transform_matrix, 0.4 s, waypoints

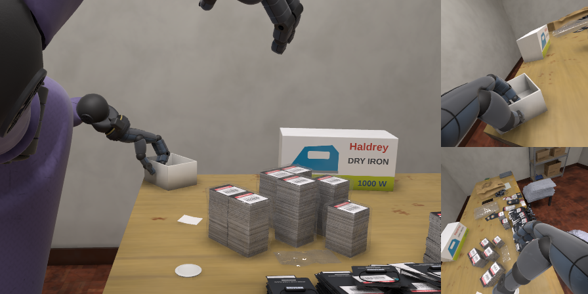R 347 -435 362, 56 52 -65, 32 -85 -41, 83, tips 17 -11 104, 26 92 107, 7 92 107. L 616 40 45, 12 -32 -94, -98 12 -16, 4, tips 17 -28 105, 26 -48 107, 7 -48 107. Camera -75 -767 326, 74 64 -21, 66 -75 1
right matrix: 0.765 0.322 0.558 0.347 -0.020 -0.854 0.520 -0.435 0.644 -0.408 -0.647 0.362; gripper: 0.083; thumb: 0.017 -0.011 0.104; index: 0.026 0.092 0.107; middle: 0.007 0.092 0.107
left matrix: -0.160 -0.980 0.118 0.616 -0.941 0.116 -0.317 0.040 0.297 -0.162 -0.941 0.045; gripper: 0.004; thumb: 0.017 -0.028 0.105; index: 0.026 -0.048 0.107; middle: 0.007 -0.048 0.107

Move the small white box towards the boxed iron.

right matrix: 0.764 0.322 0.559 0.347 -0.019 -0.854 0.519 -0.435 0.645 -0.407 -0.647 0.362
left matrix: -0.160 -0.980 0.118 0.616 -0.941 0.115 -0.317 0.040 0.297 -0.162 -0.941 0.049; gripper: 0.000; thumb: 0.018 -0.034 0.104; index: 0.026 -0.041 0.104; middle: 0.007 -0.043 0.105
